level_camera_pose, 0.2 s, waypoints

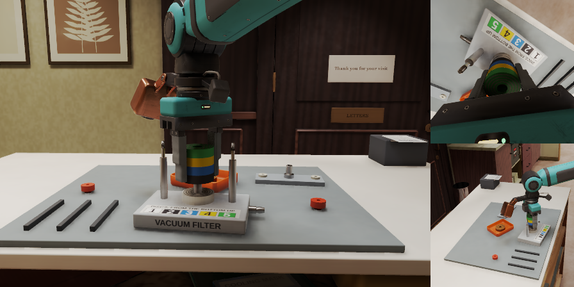R -29 143 563, 0 100 0, -79 0 -61, 53. Base. Camera 231, 0 17 99, 100 0 0
R493536391500600500421500439053 B500500500

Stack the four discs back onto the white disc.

R493541391500600500421500439043
